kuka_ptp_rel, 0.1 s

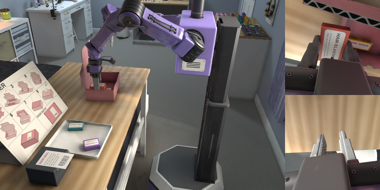R joints 74 42 119 78 -52 -119 -24, 589 -228 199, -2 27 -96, 99 12 2, 30. L joints 128 17 27 94 -29 -58 62, 532 175 116, 0 1 -100, 16 -99 -1, 49. Torso joints 763. Base. Camera 90 1316 750, 15 -85 -50, -98 -18 1

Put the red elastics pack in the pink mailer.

R: PTP_REL {A1 0.02, A2 -0.07, A3 -0.02, A4 -0.09, A5 -0.02, A6 -0.01, A7 -0.01}
L: PTP_REL {A1 -2.40, A2 -3.17, A3 0.99, A4 -4.60, A5 1.78, A6 -1.48, A7 0.49}
L: GRIP(43.9)
